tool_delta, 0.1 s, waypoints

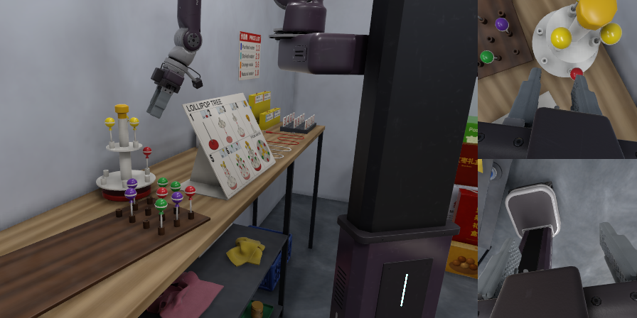R 502 78 1238, 0 100 0, 98 0 22, 94. L -236 158 999, -41 89 -21, -45 0 90, 38. Base. Camera 401, 1 28 96, 100 -3 0

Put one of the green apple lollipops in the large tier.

R500499500500500500500 L504425496478500543500 B500500500
